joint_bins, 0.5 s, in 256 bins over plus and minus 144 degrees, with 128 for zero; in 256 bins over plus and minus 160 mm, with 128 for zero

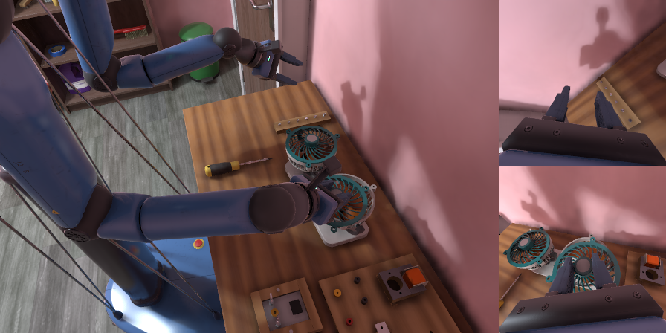R joints 10 -11 110 40 -63 128, 511 -164 180, 66 46 -60, 58 -82 0, 35. L joints 6 -17 116 0 -46 128, 506 264 184, 80 9 -59, -39 -66 -64, 47. Torso joints 794. Base. Camera 335 -557 768, 1 64 -76, 99 -11 -8

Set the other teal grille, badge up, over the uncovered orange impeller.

124 131 122 127 132 129 87 128 128 128 128 128 128 128 128 128 128 128
